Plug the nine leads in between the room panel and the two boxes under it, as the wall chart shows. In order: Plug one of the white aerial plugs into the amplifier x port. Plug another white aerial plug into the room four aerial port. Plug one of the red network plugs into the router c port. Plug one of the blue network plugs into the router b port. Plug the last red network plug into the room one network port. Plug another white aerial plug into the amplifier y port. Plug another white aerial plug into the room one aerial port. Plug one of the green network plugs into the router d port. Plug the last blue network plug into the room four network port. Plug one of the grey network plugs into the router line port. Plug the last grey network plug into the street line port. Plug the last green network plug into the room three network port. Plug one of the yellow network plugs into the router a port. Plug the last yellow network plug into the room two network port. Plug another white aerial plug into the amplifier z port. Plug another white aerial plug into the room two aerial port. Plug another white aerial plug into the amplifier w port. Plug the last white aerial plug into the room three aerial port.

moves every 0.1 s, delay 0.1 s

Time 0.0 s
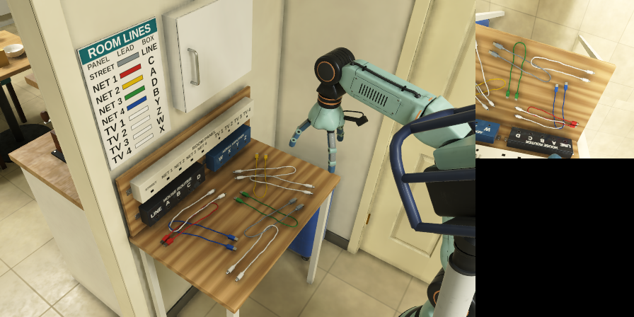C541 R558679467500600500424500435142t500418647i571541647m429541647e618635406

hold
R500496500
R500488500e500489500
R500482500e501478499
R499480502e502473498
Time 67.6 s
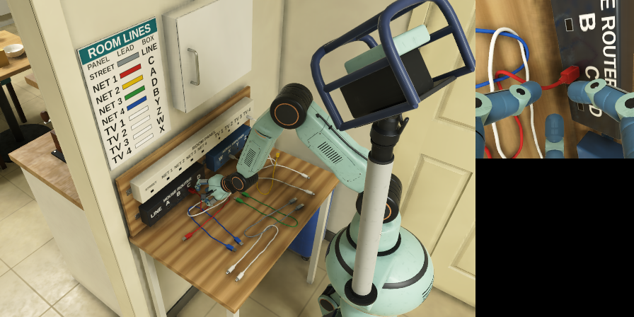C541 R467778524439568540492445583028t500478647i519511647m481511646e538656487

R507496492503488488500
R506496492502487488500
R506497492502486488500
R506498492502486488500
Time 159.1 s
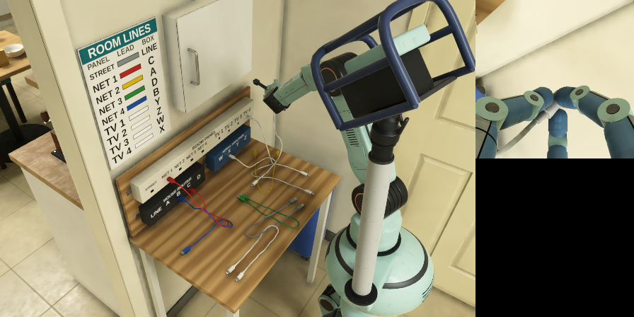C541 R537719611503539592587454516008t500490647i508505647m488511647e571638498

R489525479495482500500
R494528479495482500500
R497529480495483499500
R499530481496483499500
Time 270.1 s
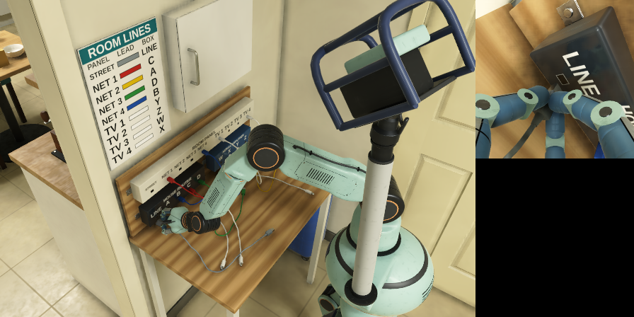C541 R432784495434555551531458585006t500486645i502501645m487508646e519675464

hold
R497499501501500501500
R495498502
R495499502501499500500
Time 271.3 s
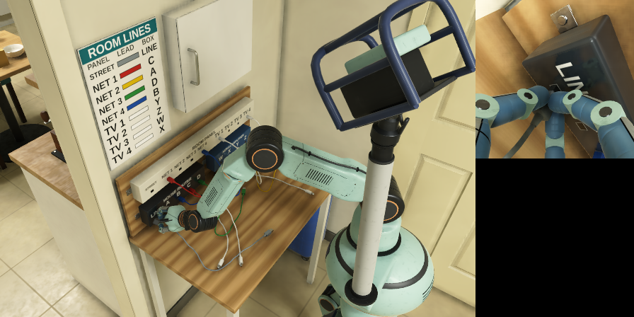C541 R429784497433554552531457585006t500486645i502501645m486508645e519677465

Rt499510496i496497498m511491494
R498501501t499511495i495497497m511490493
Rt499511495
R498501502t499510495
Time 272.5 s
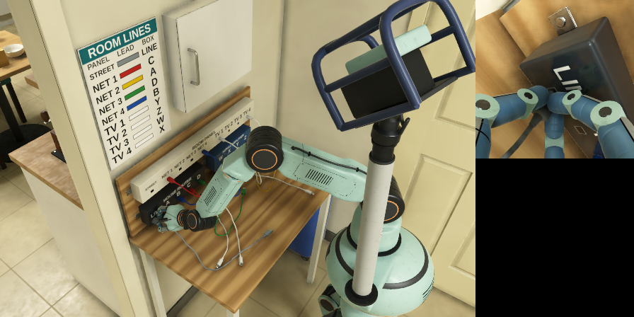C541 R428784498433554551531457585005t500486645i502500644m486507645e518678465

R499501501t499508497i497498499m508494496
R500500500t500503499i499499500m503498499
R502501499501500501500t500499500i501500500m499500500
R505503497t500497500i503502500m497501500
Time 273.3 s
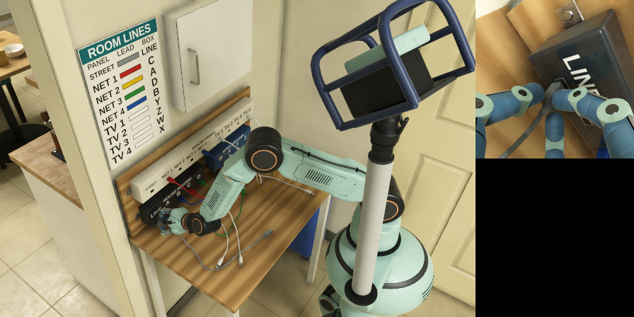C541 R431785495431551551531456584016t500480646i506504645m482510646e518678464

Rm503498499
Rt500502500
hold
hold
R501500499t500503501i503503502m501500502
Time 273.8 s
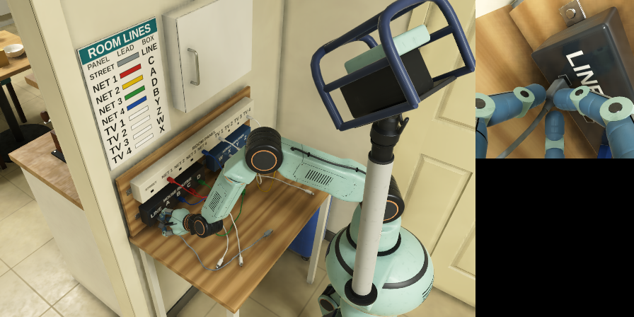C541 R432786495430550551531456584013t500483646i507504644m485508645e518678464

hold
Rt500504501i503502502m502499502
Rt500505500i502501501m504498500
Rt500505500m505497500
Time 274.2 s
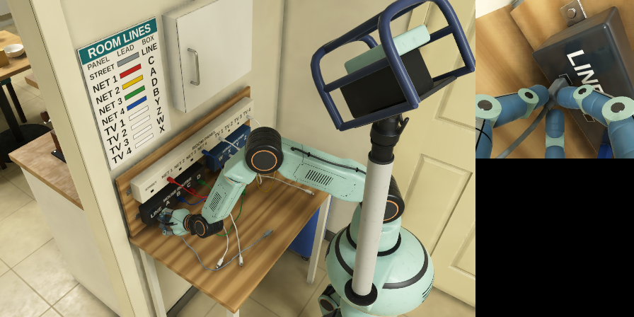C541 R432786495430550551531456584012t500486647i510506646m486508647e518678464

R499499500m505497500
R498498501t500499500m505497500
R497498503t500506496i493496496m507496495
R495499504t500507496
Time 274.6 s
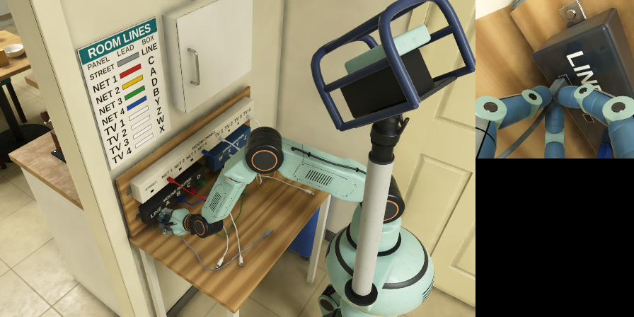C541 R432785495431550551531456585008t500487647i510506646m489505647e518677464

R493499505m506498496
R493499506i497498499
R492499507t500506498i498498499m507497497
R492499507
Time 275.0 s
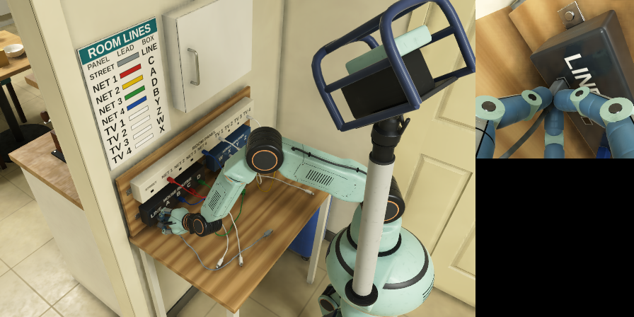C541 R431785496431551551530456585006t500488646i507504645m488506646e518678465

R493498506
R494497505
R494497505
R496498504
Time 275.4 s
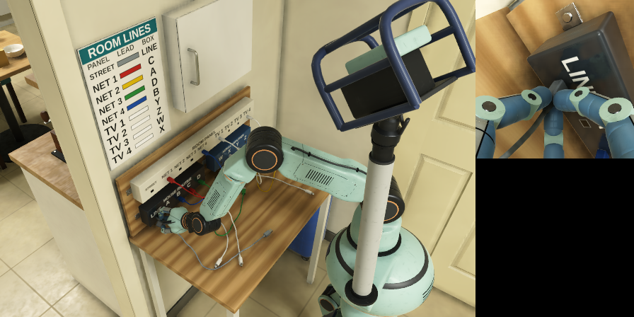C541 R430785496431551551530456585006t500488647i506504644m488506646e518678465

R498499502
R499500501
R501500500
hold
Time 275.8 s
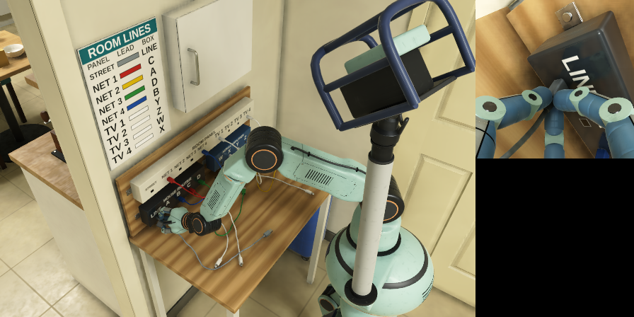C541 R431785496431551551530456585005t500489647i506504644m489506646e518677465

Ri497499499m507496496
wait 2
Rt500503498i499499499m504498498
R500500500t500501500i501500500m501500500
Rt500498500i502501500m498501500
Rt500496500i504502500m496502500
Rt500489500i510505501m491505500
R501499500t500489499i510506501m493504500
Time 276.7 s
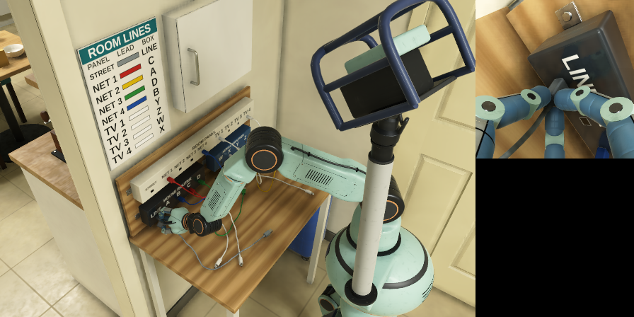C541 R431785496430550551531456584010t500486647i508505644m487507646e518678465

R504497498t500493500i508505502
R508494495t500498500i505503501m499501500
R515490491500503500500t500501500
R522488488500507499500t500501500
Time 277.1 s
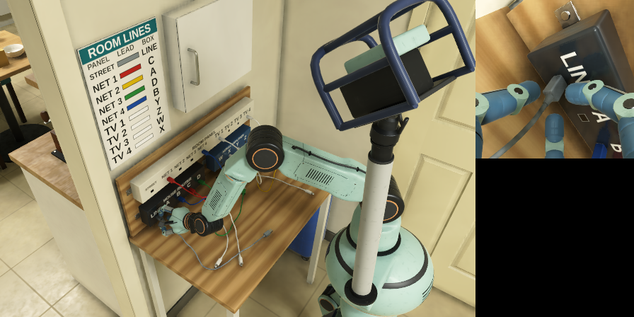C541 R434783494431550552531456584028t500477647i518510646m481511646e520674463

R530490486499511499500
R536491485499515499500
R537494486498517499500
R534498489498518499500
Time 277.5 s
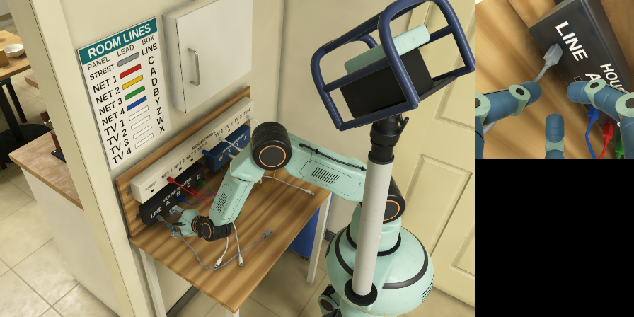C541 R445779489439551561543457580028t500478646i519511646m481511646e523668457

R532500491498519499500
R529501492498518499500
R529502493498518499500
R528502494498519499500
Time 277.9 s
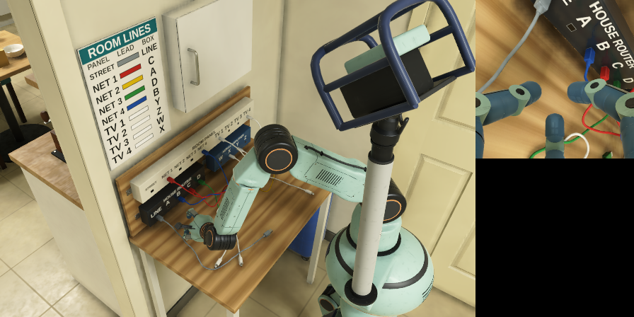C541 R460778486457554572561459568028t500478646i519511646m481511646e524666450

R527502494498519499500
R526503494498518499500
R526502494498518499500
R526502494498518500500
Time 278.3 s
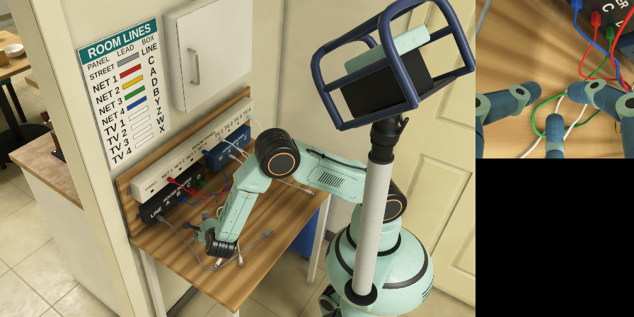C541 R472779483478556579577460550028t500478646i519511646m481511646e525666446

R526502494498519500500
R526502494498519500500
R526502494498518500500
R527502494498518500500
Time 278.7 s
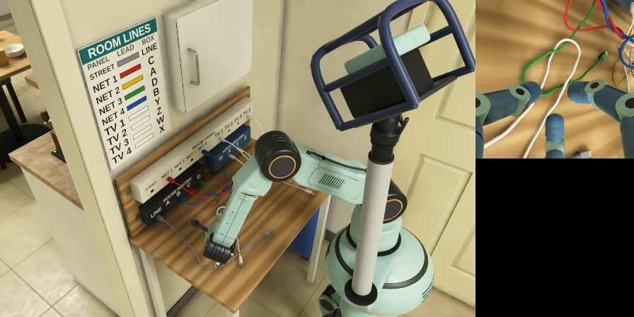C541 R484780481499559581588462529028t500478646i519511646m481511646e525666444

R527501494499518500500
R528502494499518501500
R529503495498517501500
R532503496498517501500
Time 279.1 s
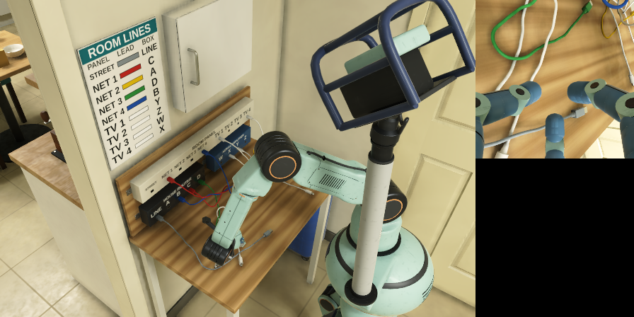C541 R499781478521561576593464503028t500478646i519511646m481511646e525666444

R536505497498518501500
R538508499498517501500
R534511504499515501500
R528512507499511500500
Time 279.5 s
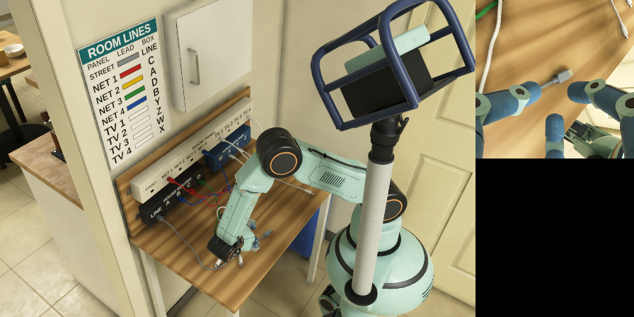C541 R515783476538563567592465481028t500478646i519511646m481511646e525665447

R519511509499506500500
R511509508
R506506505
R502502501
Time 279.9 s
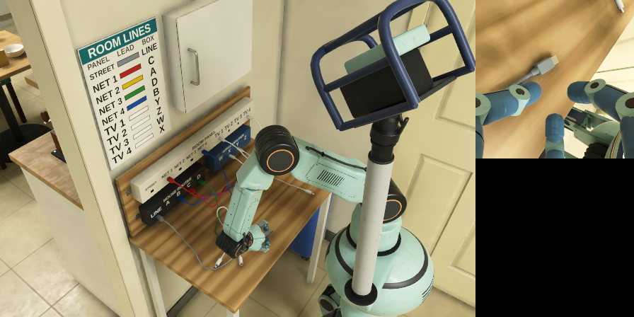C541 R522788480543564564590465474028t500478646i519511646m481511646e524666450

hold
hold
R502505511500505500500
R504510522500510500500
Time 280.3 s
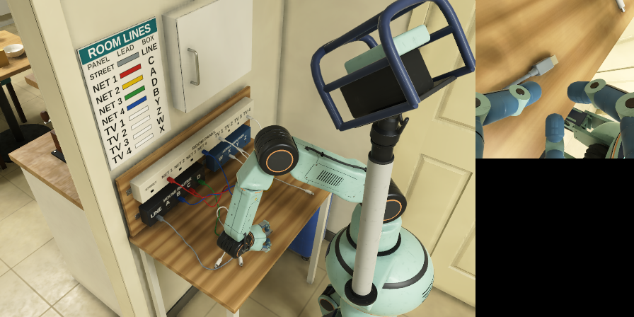C541 R523788480543564563590465473028t500478646i519511646m481511646e524666450

R505512527500512499500
R505512525500511500500
R505513516500507500500
R504513507
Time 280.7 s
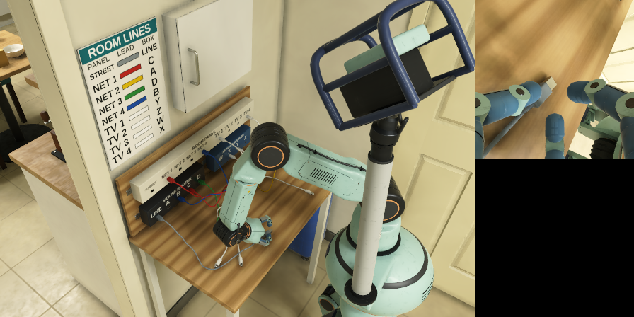C541 R525794491554564555584465459028t500478646i519511646m481511646e521671460

R503511502
R501508501
R501506501
R501504500
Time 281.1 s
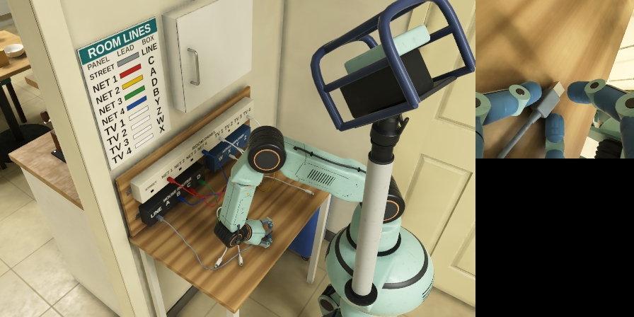C541 R526798492554564555584465458028t500478646i519511646m481511646e519675462

R500502500
Rm498500501
hold
Rm497499501
Rt500503501i497498501m502497501
hold
Rt500504500i496498500m503497500
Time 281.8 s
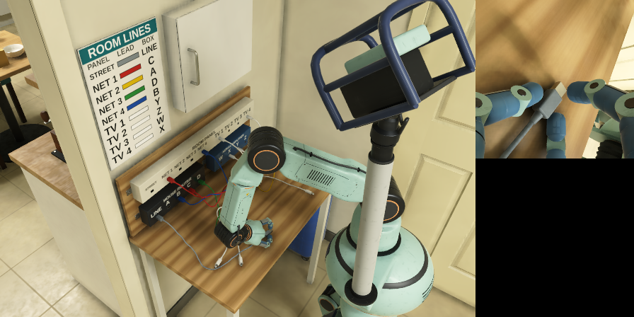C541 R526798492554564555584465458024t500480646i518510647m484511647e519675462

Rt500505500i495497500m504496500
Rt500505500i495497500m504496500
Rt500499500i495497500m500499500
Ri495497500
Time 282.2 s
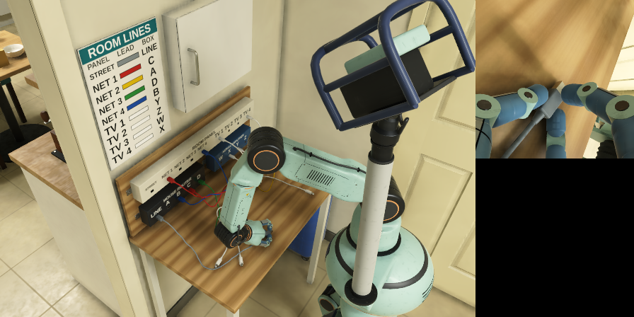C541 R526799492554564555584465458015t500485647i513507647m487509647e519676462

Ri495497500
Ri495497500
Ri495497500
Rt500502500i497498498m503497499
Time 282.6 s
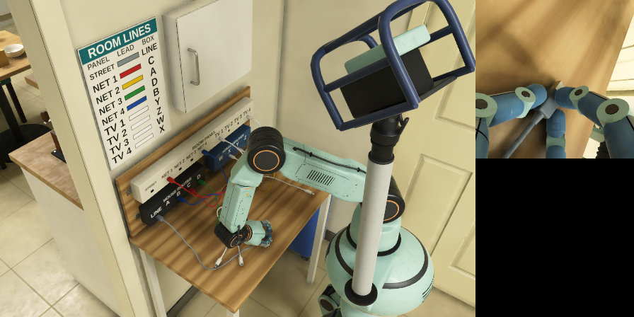C541 R527799492554564555584465458012t500483646i507504647m486509647e519675462

Rt500506498i493496495m508494496
Rt500510495i489494491m513491492
Rt500509496i491495494m511493494
Rt500507497i493496496m509494495
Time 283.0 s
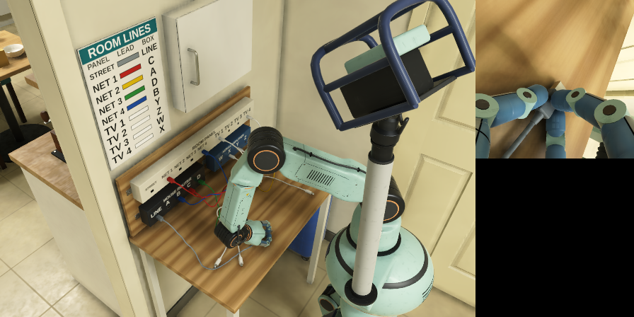C541 R527799492554564555584465458007t500485646i504502645m488508646e519675462

R499499500i493496495m510493494
R499497500t500508496i491495494m511491493
R499494500i494496496m510492494
R500492500t500506497i497499499m508493496
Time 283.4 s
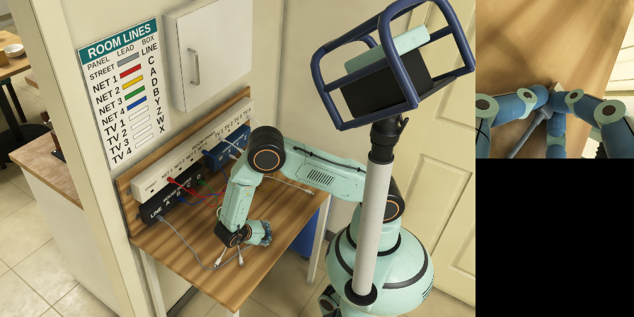C541 R526797492554564555584465458006t500485646i503501644m488508646e520674462

R501489500i498499499m508493495
R500488500
R500492500
R500497500
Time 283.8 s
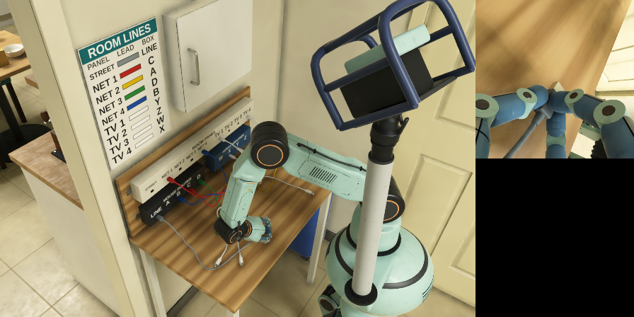C541 R526793492554564555584465458006t500485646i503502644m488508646e521671462

hold
hold
Rt500507497i499499500m508492495
R499499499
R495494495
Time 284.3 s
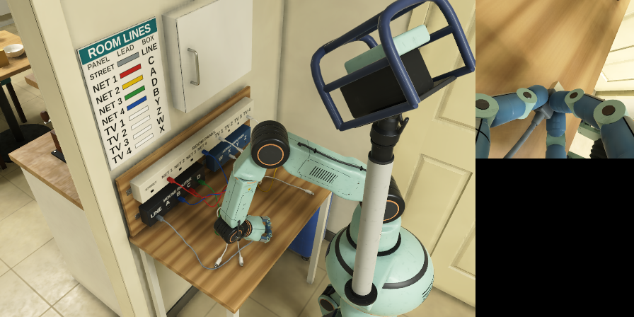C541 R526793492554564555584465458007t500485646i503502644m488508646e521671462

R489488491500499500500
R482481487501495499500
R477476485501491499500
R473473486501487499500
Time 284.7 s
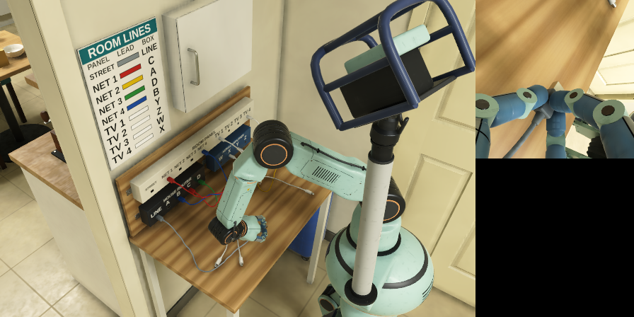C541 R520786488552563558586465462007t500485646i503501645m488508646e523668458

R471471489501483499500
R472473493501482499500t500508496i498499499m508491494
R473475495501482499500
R474477497501482499500
